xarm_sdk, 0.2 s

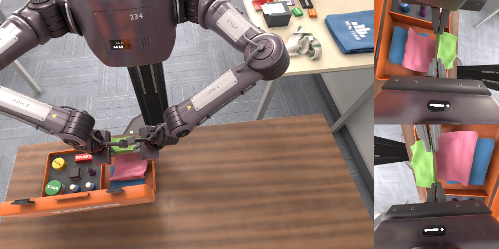R 366 -136 95, -24 5 -97, 97 -1 -24, 3. L 366 -42 97, -20 -57 -80, -97 1 23, 3. Base. Camera 776 106 939, -50 5 -86, 12 99 -2
right.set_servo_cartesian([366.0, -135.7, 95.4, -166.3, -2.8, 89.0])
right.set_gripper_position(24)
left.set_servo_cartesian([365.8, -42.4, 97.2, 163.6, -33.9, -81.2])
left.set_gripper_position(26)
base.move(0.0, 0.0, 0.0)

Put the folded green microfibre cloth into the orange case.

right.set_servo_cartesian([382.7, -136.2, 85.5, -167.8, -2.7, 89.1])
right.set_gripper_position(0)
left.set_servo_cartesian([382.7, -42.3, 87.7, 165.2, -34.2, -82.1])
left.set_gripper_position(4)
base.move(0.0, 0.1, 0.0)
